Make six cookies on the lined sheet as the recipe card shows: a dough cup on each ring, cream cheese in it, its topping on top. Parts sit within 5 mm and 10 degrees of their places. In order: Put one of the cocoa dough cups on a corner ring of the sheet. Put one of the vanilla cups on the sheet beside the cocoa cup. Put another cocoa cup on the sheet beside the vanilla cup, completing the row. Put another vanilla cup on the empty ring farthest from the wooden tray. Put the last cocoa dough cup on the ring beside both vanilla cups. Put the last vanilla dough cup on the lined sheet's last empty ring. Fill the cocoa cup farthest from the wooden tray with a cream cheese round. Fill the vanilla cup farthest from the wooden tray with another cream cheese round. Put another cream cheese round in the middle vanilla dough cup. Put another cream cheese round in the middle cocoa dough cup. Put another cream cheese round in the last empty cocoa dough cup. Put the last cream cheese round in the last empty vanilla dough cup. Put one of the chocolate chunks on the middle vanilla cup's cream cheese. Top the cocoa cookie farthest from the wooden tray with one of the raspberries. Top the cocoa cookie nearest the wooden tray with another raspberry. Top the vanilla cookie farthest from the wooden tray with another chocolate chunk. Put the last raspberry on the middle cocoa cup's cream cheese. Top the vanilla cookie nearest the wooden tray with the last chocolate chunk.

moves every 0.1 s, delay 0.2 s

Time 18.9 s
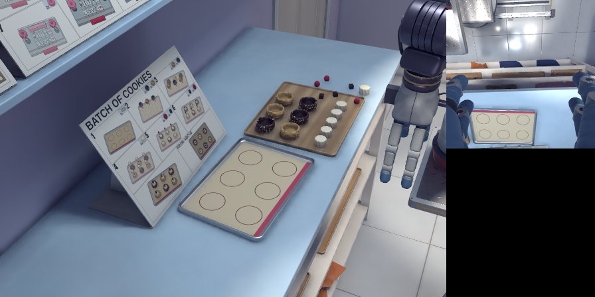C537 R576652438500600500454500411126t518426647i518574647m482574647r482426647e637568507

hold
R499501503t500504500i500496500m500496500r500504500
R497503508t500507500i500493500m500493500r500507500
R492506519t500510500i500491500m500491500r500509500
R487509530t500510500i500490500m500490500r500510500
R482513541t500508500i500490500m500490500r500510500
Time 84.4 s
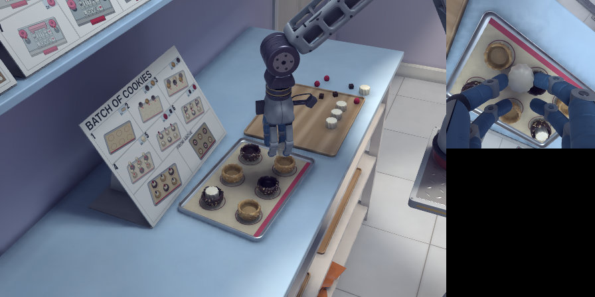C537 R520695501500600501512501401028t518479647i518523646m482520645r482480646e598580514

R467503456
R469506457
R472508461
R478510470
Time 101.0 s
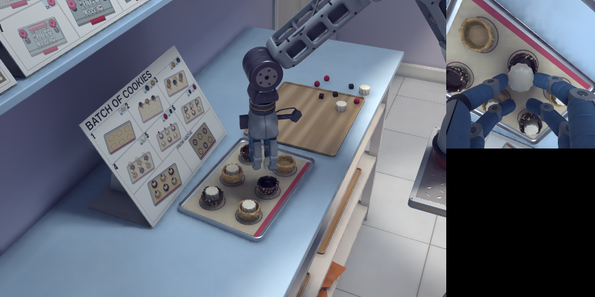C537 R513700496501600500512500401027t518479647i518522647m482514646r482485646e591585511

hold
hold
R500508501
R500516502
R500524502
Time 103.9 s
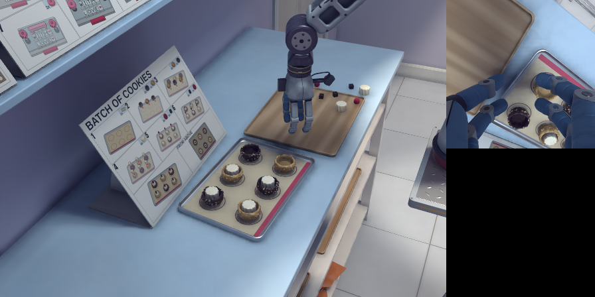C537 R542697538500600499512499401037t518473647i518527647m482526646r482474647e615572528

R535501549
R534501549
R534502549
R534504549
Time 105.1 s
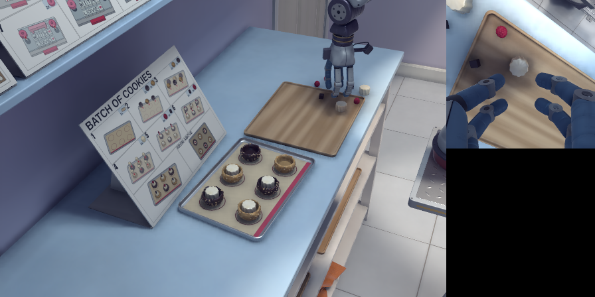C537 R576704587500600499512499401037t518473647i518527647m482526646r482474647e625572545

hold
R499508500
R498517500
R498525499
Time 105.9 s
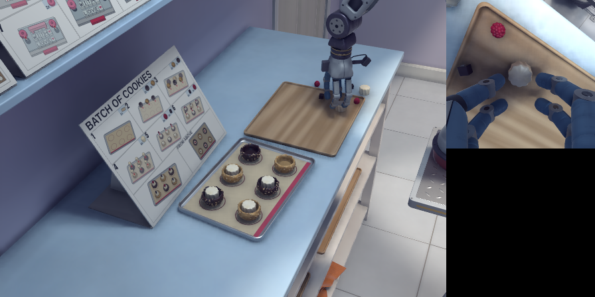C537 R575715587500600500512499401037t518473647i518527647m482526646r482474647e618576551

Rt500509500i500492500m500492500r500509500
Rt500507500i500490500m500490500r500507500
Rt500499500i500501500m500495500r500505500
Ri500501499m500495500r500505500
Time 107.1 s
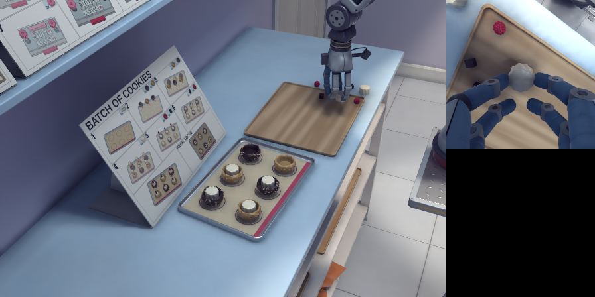C537 R572703584500600500512500401027t518480647i518523647m482515646r482486646e624572543

R458485467
R455494466
R455498465
R454500465
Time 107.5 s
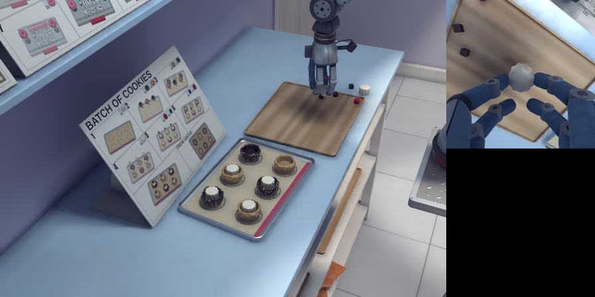C537 R556695572500600500512500401027t518480647i518523647m482515646r482486646e621572538

R455500464
R454500465
R455500465
R454501465
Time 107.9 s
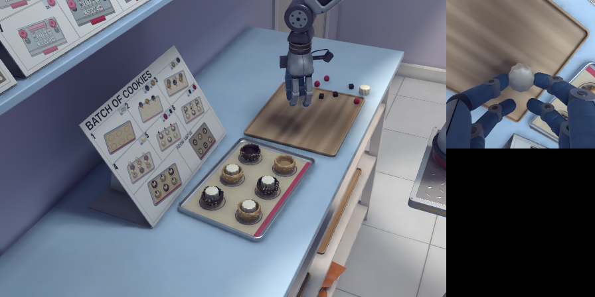C537 R538695557501600500512500401027t518480647i518523647m482515646r482486646e610575535

R455501464
R455503465
R455504465
R458507468
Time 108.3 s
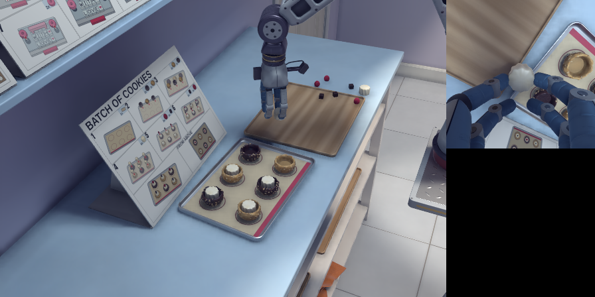C537 R520695543501600500512500401027t518480647i518523647m482515646r482486646e598581531

R464509471
R475510480
R485510489
R494506496
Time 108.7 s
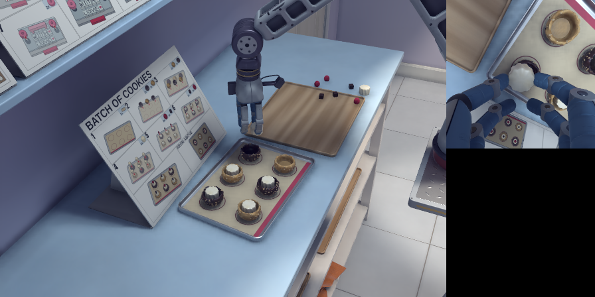C537 R505699532501600500512500401027t518480647i518523647m482515646r482486646e586588527

hold
hold
hold
R500508501
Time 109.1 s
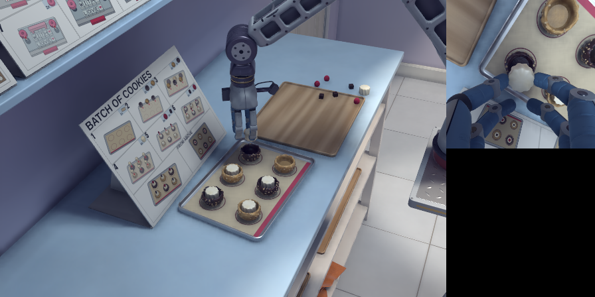C537 R503700530500600500512500401027t518480647i518523647m482515646r482486646e585589526

R499517501
R499524501
R500525501t500503499i500495499
R500520501t500501500i500498500
R500514500t500499500i500501500
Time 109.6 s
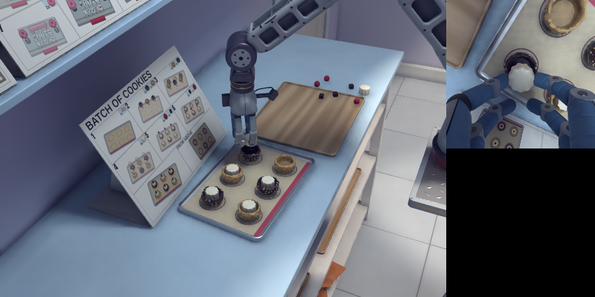C537 R503707531500600500512500401027t518480647i518523647m482515646r482486646e581592527

R499506500m500501500r500499500
R500503500t500499500i500501500m500502500r500498500
R500501500t500499500i500501500m500502500r500498500
Rt500497500i500503500m500504500r500496500
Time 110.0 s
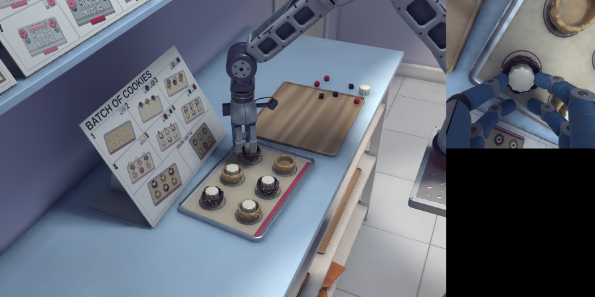C537 R503712531500600500512500401030t518478647i518524647m482516646r482485646e579593527

Rt500495499i500507499m500508500r500491500
R500499500m500508500r500491500
R500494500m500506501r500493501
R501486501i500499500
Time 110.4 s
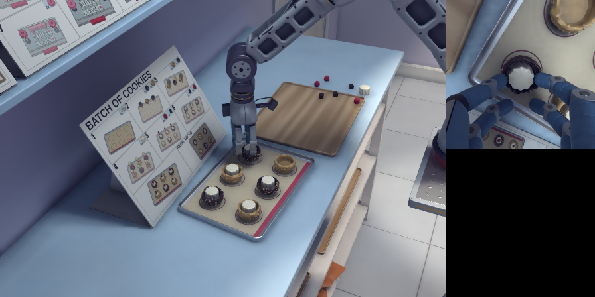C537 R503712531500600500512500401038t518474647i518528647m482521646r482479646e579593527

R506474504i500497500m500502501
R513465510t500501500i500496500
R526468520
R537477529
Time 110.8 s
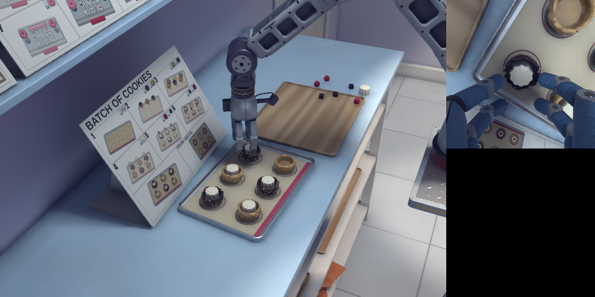C537 R505705532500600500512500401040t518473646i518529647m482526647r482474647e585589527

R545487535
R547494536
R547499536
R547500536
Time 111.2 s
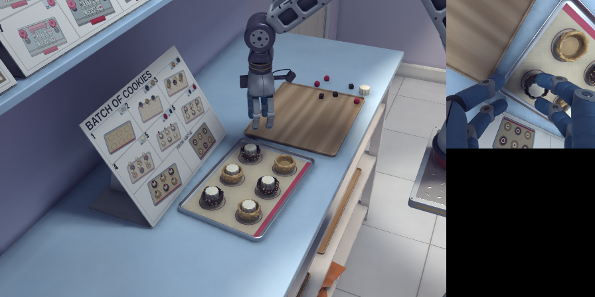C537 R520697544500600500512500401037t518474646i518527647m482526647r482474647e599580532

R547500536
R547500537
R547500537
R547500537
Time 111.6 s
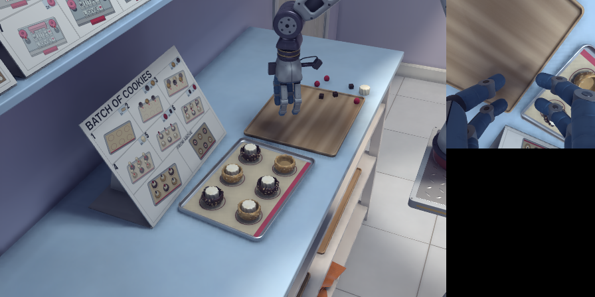C537 R539697558500600499512499401037t518474646i518527647m482526647r482474647e611575536

R547500536
R547500536
R547500536
R547500536
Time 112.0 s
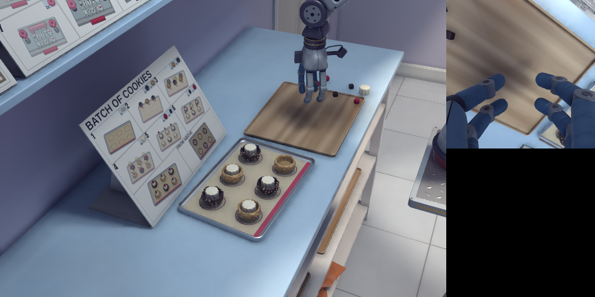C537 R558697573499600499512499401037t518474646i518527647m482526647r482474647e622572539

R547500536
R547500537
R547501537
R547503537
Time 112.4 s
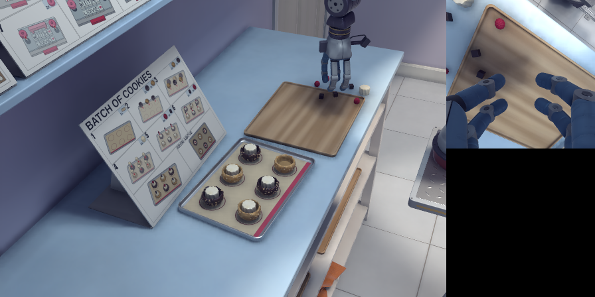C537 R577697588499600499512499401037t518474646i518527647m482526647r482474647e630570542

R547505536
R546507536501500499500
R542512533
R536516530
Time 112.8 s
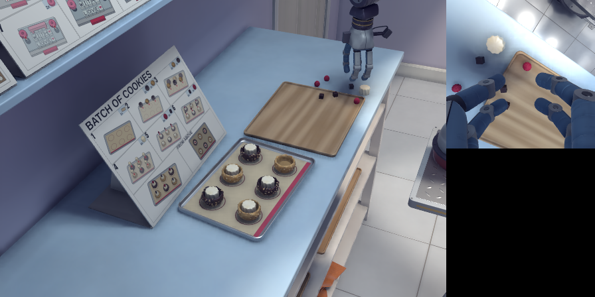C537 R596698602499600499512499401037t518474646i518527647m482526647r482474647e635570546

R524517520
R512515510
R504510503
hold
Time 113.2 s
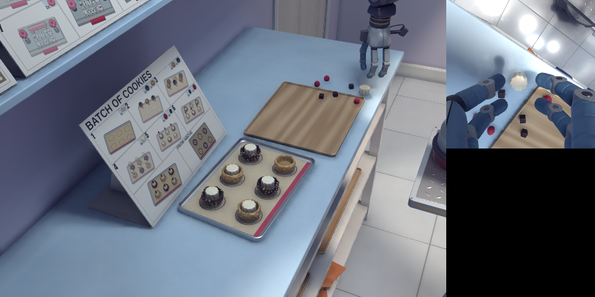C537 R608704613499600499512499401037t518474646i518527647m482526647r482474647e636572554

hold
hold
R497507499
R495516499
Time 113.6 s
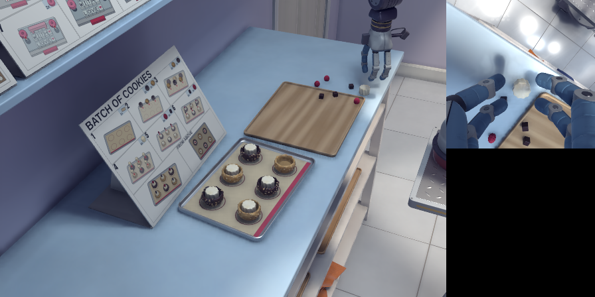C537 R609706613500600500512500401037t518474646i518527647m482526647r482474647e636573555

R495525499
R498527499
R499522500
R500514500t500501500i500498500m500498500r500502500
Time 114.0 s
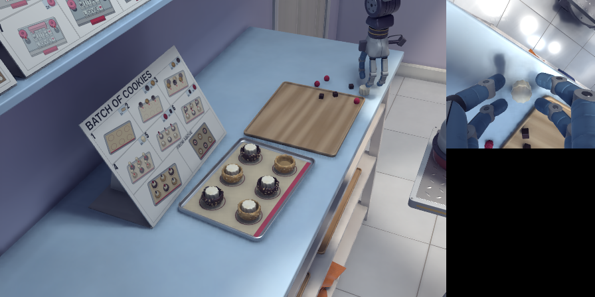C537 R607714613500600500512500401037t518474646i518527647m482526647r482474647e632575561

R500507500t500505500i500495500m500495500r500505500
R500503500t500508500i500492500m500491500r500509500
Rt500510500i500490500m500490500r500507500
Rt500505500i500495500m500500499r500500499
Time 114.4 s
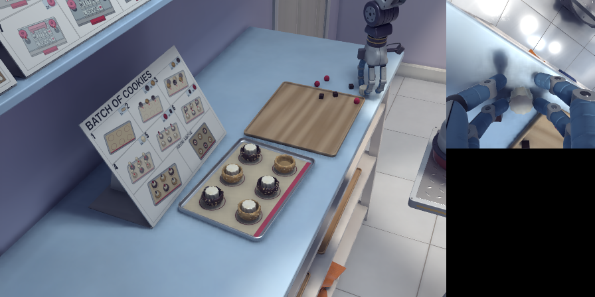C537 R607718613500600500512500401028t518479646i518522647m482522647r482478647e631577564

Rt500504500i500495500m500501499r500500499
R500500500t500501499i500497499m500493498r500507498
R500494500i500498499r500507499
R500485499
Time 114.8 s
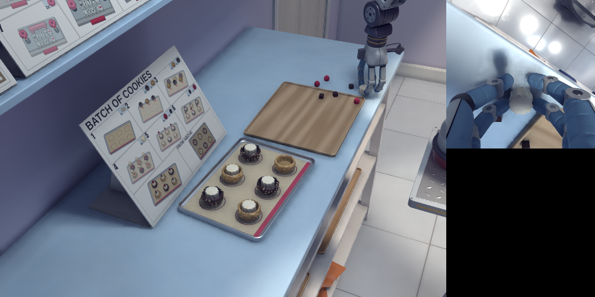C537 R607718613500600500512500401014t518485646i518515646m482522647r482478647e631577564

R498470497
R494459493500501500500
R486455482500502500500
R478461470500503500500
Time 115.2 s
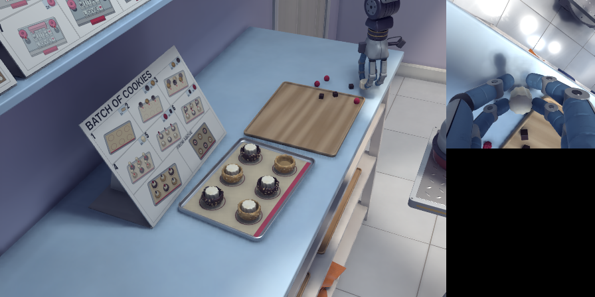C537 R606707611500600500511500401014t518485645i518515646m482521647r482478647e634573555

R470473460500503500500
R466485456499503500500
R464494454499503500500
R464498453499503500500
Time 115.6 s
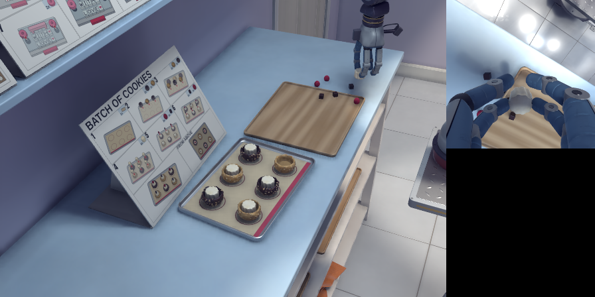C537 R595695597500600501507501400014t518485645i518515646m482521647r482478647e637569540

R463501452499503501500
R463501452499503501500
R463501452499504501500
R463501452499504500500
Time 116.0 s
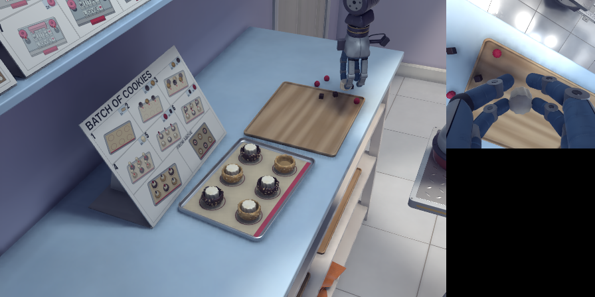C537 R581695578500600501503501400014t518485645i518515646m482521647r482478647e636568534

R463500452499504501500
R463500452499503501500
R462500452499503501500
R462502452499504500500
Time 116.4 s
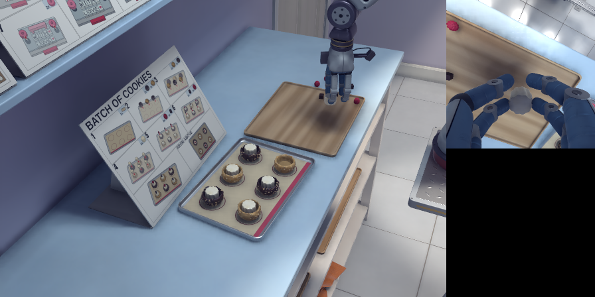C537 R566695559500600501498501400014t518485645i518515646m482521647r482478647e631568530

R463501452499504500500
R463502452499503501500
R462503452499503501500
R463505453499503501500
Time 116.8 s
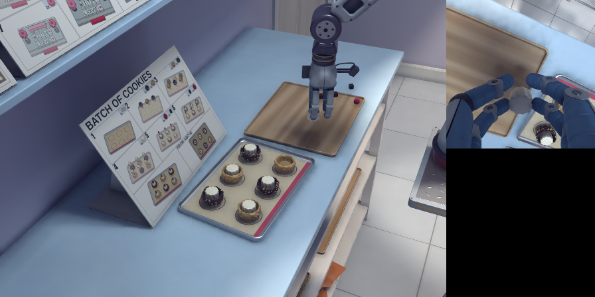C537 R552695539501600501493501400014t518485645i518515646m482521647r482478647e622570527

R465507455499503500500
R469509460
R477511472499502501500
R487511485
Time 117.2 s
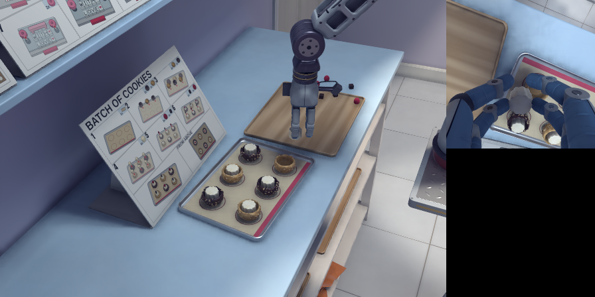C537 R538698521501600501489501401014t518485645i518515646m482521647r482478647e611574522

R495507494
R498503498
R500500500500500500500
hold
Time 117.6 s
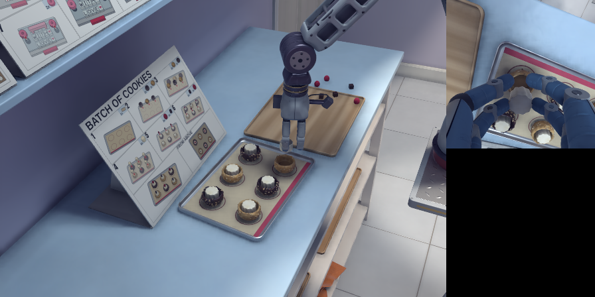C537 R535700517500600500488500401014t518485645i518515646m482521647r482478647e607576520

hold
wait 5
R500508500
R500516499
R499524499
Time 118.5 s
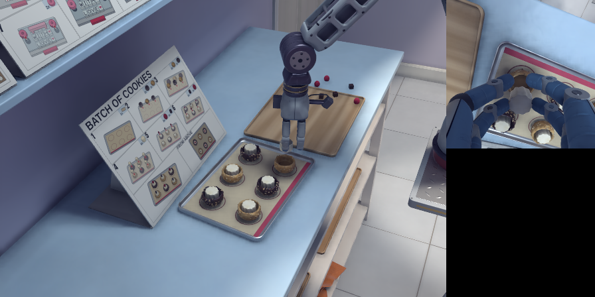C537 R534700517500600500488500401014t518485645i518515646m482521647r482478647e606576520

R499524500
R500521500t500497501i500503501m500497499r500504499
R501513500t500492501i500508501m500502499r500499499
R500507500t500490501i500511501m500505500r500496500
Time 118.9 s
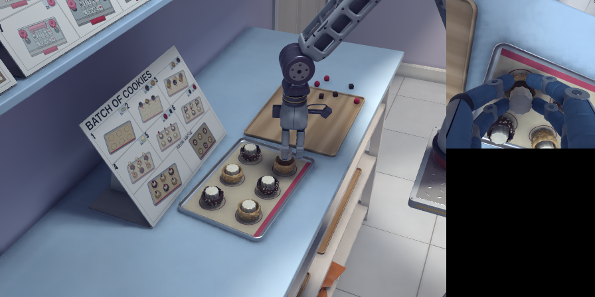C537 R534710517500600500488500401014t518485645i518515646m482521647r482478647e600579520

Rt500492500r500495499
R500501500t500496500m500504500r500496500
Rm500502500r500498500
hold
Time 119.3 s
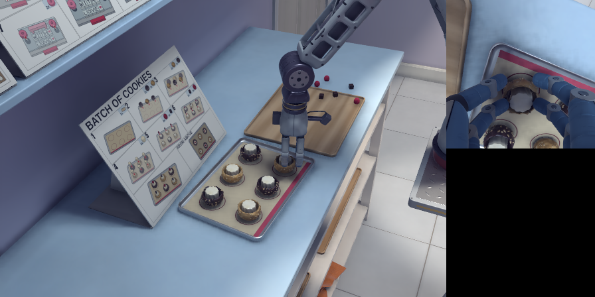C537 R534712517500600500488500401034t518474646i518525647m482525647r482474647e599580520

R500499500
R500493500
R500486501t500501500i500498500m500498500r500502500
R502474506t500505500i500494500m500494500r500505500
R505467515500501500500r500505500
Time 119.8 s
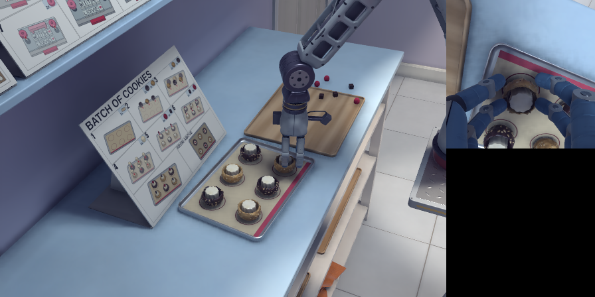C537 R534711517500600500488500401036t518474646i518526647m482527647r482473647e601579520

R510468530500502500500t500505500i500494500m500494500r500505500
R513477543500503499500t500505500i500495500m500494500r500505500
R516487552500504499500t500501500i500498500m500498500r500501500
R518494554500504500500t500502500i500496499m500496499r500504499
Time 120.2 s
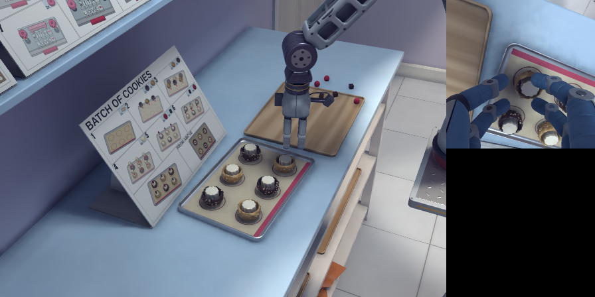C537 R537699525500600500486500401024t518480646i518519647m482520647r482479647e610574524

R518498555501505500500i500499500m500499500r500502500
R518500555501505500500i500497499m500496499r500503499
R518501556501504499500t500502499i500497499m500496499r500503499
R518500556501504500500t500501500i500499500m500499500r500501500
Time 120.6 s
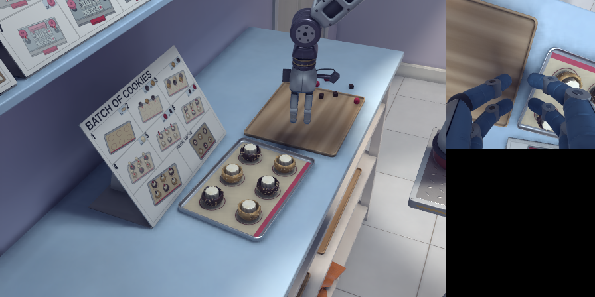C537 R544696547500600500480500402018t518482646i518516647m482517647r482482646e615573532

R517500556501504500500i500502501m500502501
R517500555501505500500
R518502555501505499500m500502500
R518503555501504499500
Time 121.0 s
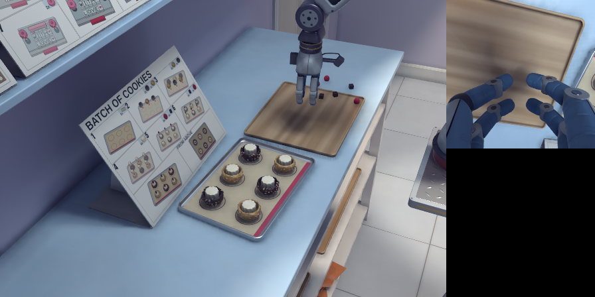C537 R551696570500600499474499403016t518483646i518516647m482516647r482484646e617573539

R518505556500504500500
R517507554500504500500
R516512550501504500500
R513516542501503500500
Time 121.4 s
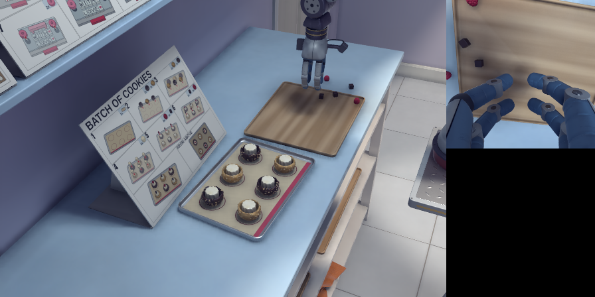C537 R558698592500600499468499405017t518483646i518517647m482517646r482483646e617576549

R509517528501502500500
R504515514
R501509504
hold
